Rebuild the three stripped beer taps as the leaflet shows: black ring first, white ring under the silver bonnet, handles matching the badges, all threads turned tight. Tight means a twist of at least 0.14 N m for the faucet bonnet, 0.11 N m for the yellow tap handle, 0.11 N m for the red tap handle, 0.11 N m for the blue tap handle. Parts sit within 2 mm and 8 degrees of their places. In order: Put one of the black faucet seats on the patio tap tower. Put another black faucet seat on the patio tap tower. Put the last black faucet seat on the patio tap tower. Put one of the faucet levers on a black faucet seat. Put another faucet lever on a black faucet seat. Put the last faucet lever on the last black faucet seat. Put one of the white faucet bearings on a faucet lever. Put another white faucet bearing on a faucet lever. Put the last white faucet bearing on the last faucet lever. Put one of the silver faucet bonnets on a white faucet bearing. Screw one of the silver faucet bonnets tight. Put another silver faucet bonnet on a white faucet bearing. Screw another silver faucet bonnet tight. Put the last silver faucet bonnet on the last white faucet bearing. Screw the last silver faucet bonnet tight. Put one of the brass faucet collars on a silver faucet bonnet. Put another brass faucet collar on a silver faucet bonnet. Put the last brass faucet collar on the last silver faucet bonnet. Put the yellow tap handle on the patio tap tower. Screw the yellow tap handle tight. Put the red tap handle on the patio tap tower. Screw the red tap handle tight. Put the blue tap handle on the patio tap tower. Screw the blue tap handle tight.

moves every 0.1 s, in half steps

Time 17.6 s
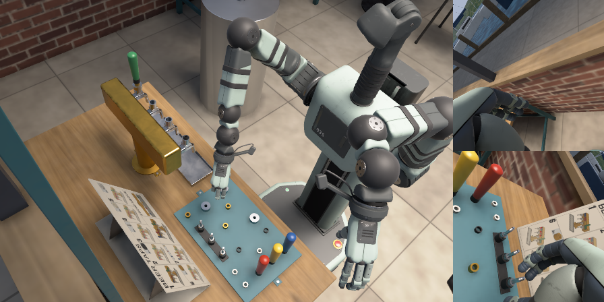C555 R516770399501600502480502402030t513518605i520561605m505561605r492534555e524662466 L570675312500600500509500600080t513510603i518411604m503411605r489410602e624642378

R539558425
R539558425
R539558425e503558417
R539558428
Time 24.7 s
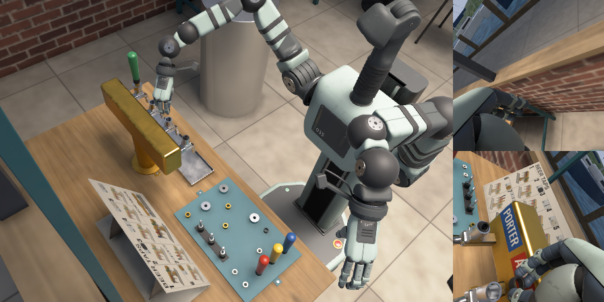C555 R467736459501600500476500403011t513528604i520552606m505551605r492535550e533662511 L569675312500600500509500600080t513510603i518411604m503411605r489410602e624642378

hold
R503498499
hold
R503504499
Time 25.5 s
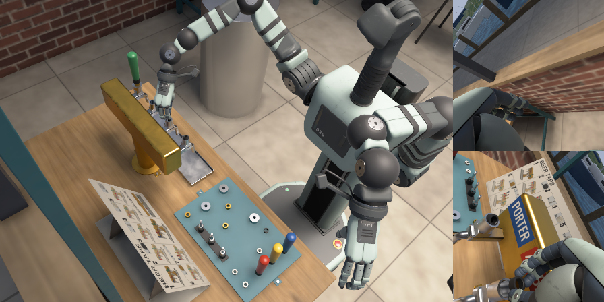C555 R468744459501600500476500403012t512527605i520552606m505552606r492535551e530664512 L569675312500600500509500600080t513510603i518411604m503411605r489410602e624642378

R504530502m500498499
R504514500
R503504499
R503500499
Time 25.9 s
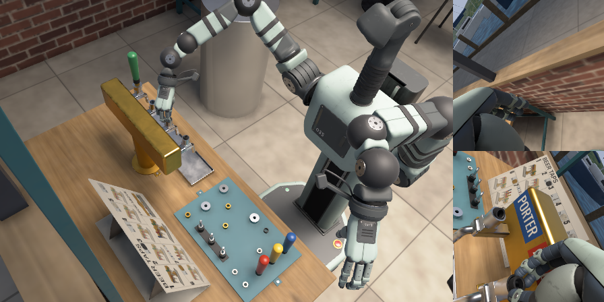C555 R468747459501600500476500403011t512527605i520552606m505551605r492535551e529666512 L570675312500600500509500600080t513510603i518411604m503411605r489410602e624642378

Rt501506498r500500499
hold
Rt500503499i500498499m500499500
R504500500500498500500t500501500i500499500m500500501r500500501
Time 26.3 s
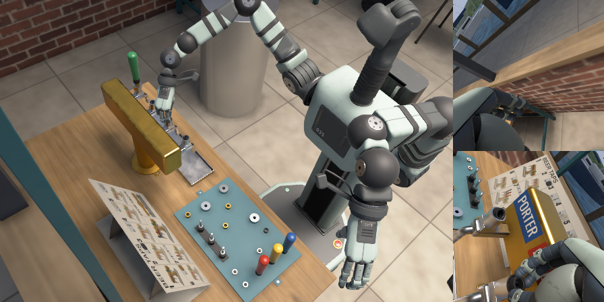C555 R468747459501600500476500403012t512527604i520552606m505551605r492535550e529666511 L569675312500600500509500600080t513510603i518411604m503411605r489410602e624642378

Rt500499500i500501500m500501500r500500501
hold
Rt500499500i500502500m500502500
Rt500499500m500503500
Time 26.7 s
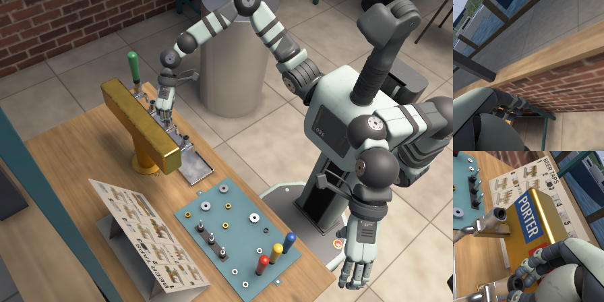C555 R468747459501600500477500403014t512525605i520553606m505551604r492535551e529666511 L569675312500600500509500600080t513510603i518411604m503411605r489410602e624642378

R503494499t500496500i500506500m500507501
R503480499t500495500i500507500m500509501r500499502
R516468494t500498500i500502500m500504501r500499503
R545462486t501497500i500502500m500503500r500499503
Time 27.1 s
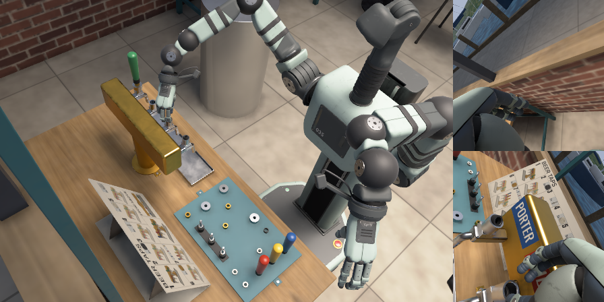C555 R470743458501600500477500403024t512522605i520558606m505559606r492534553e531664512 L569675312500600500509500600080t513510603i518411604m503411605r489410602e624642378

R570470479t501496500i500502500m500502500r500500503e546442469
R590490470e551424431
R599508461499500502500t500498500e543436425
R596522453e531458435
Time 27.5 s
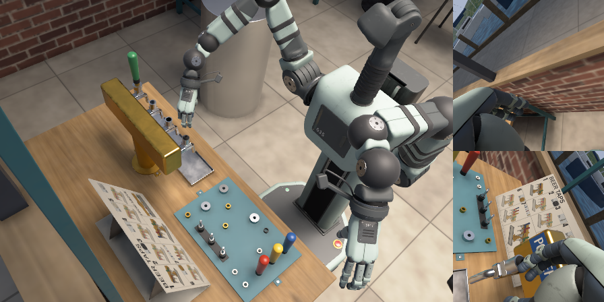C555 R486741452500600500477500403030t513518605i520561606m505561605r492534555e541651501 L570675312500600500509500600080t513510603i518411604m503411605r489410602e624642378

R586534451e516472426
R575542445e502482405
R570548438e492494403
R570552434e483508421
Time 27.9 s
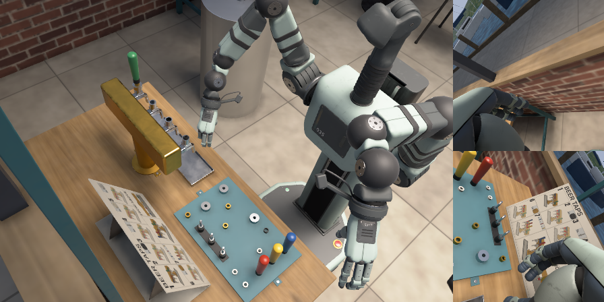C555 R505752438500600499477500403030t513518605i520561606m505561605r492534555e543646482 L569676312500600500509500600080t513510603i518411604m503411605r489410602e624642378

R568554433
R566554437500498500500
R565552438
R565552436
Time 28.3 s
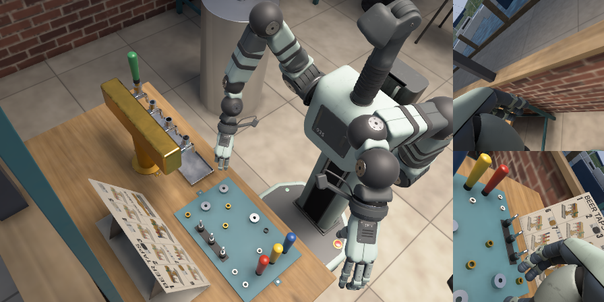C555 R519764423501600500477500403030t513518605i520561606m505561605r492534555e539650467 L570675312500600500509500600080t513510603i518411604m503411605r489410602e624642378

R565554436
R565552436e495540415
R565552436
R565552436
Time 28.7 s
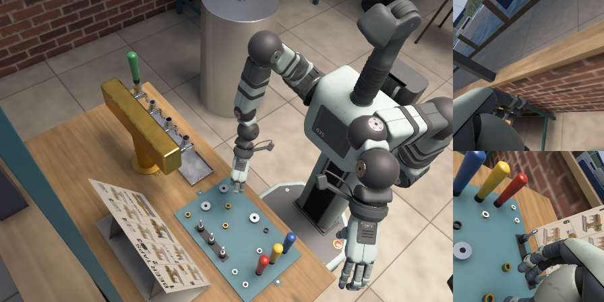C555 R533776408501600500477500403030t513518605i520561606m505561605r492534555e538658448 L570676312500600500509500600080t513510603i518411604m503411605r489410602e624642378

R566552437e528548411
R567552435e513550433
R566552437498498499500e496556449
R565552436e491564454
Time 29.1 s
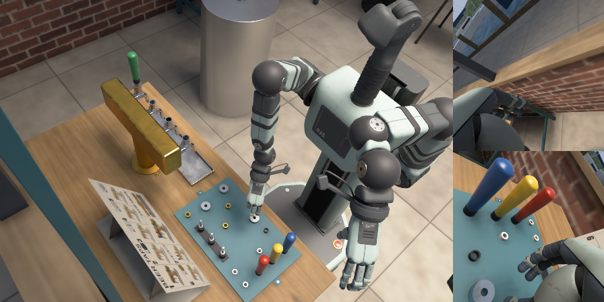C555 R547788394501600500478500403030t513518605i520561606m505561605r492534555e541669432 L570676312500600500509500600080t513510603i518411604m503411605r489410602e624642378

R560554440e484574459
R553556450e471584468
R537554465499498502500e465584481
R517542484e470564492
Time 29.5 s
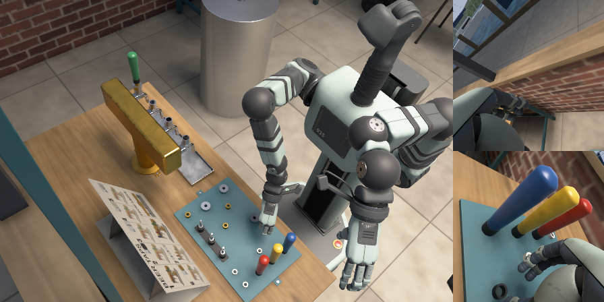C555 R557800384501600500478500402030t513518605i520561606m505561605r492534555e536686424 L570676312500600500509500600080t513510603i518411604m503411605r489410602e624642378

R504526497e487536496
R501510503e494514499
hold
hold
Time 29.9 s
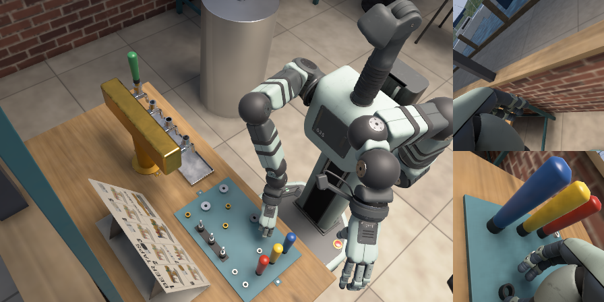C555 R557802384501600500478500402030t513518605i520561606m505561605r492534555e534691424 L570675312500600500509500600080t513510603i518411604m503411605r489410602e624642378

hold
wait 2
R498498504
R497500505
R500500504
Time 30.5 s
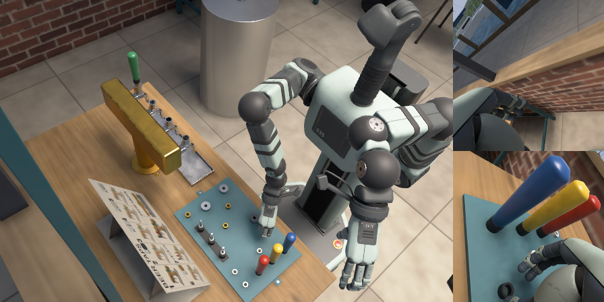C555 R557802384501600500478500402030t513518605i520561606m505561605r492534555e534691424 L570676312500600500509500600080t513510603i518411604m503411605r489410602e624642378

hold
hold
R501508503e493514501
R503518504e485524504
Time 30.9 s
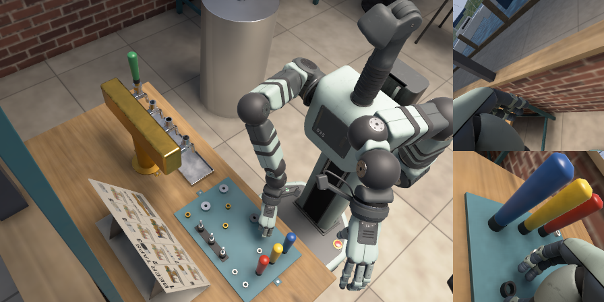C555 R557803384501600500478500402030t513518605i520561606m505561605r492534555e533692424 L570676312500600500509500600080t513510603i518411604m503411605r489410602e624642378

R501522503e482532505
R501518503t500502500i500496500m501498500e484526506
R501510503t500506500i500493500m501495500e489518504
Ri500492499m500495500
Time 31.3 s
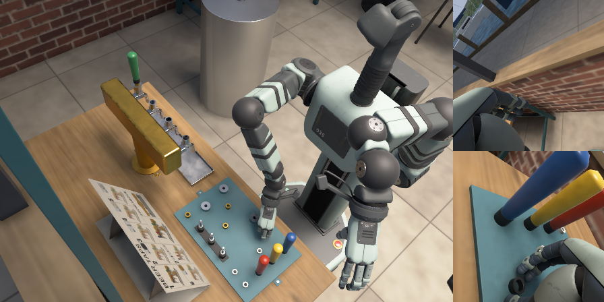C555 R557807385501600500478500402023t513521605i520556606m506558606r492534555e530697425 L570676312500600500509500600080t513510603i518411604m503411605r489410602e624642378

R502500501t500505500i500492499m500494500
Rt500504500i500493500m500494500
Rt500504500i500495500m500494500
Rt500503500i500498500m500494500
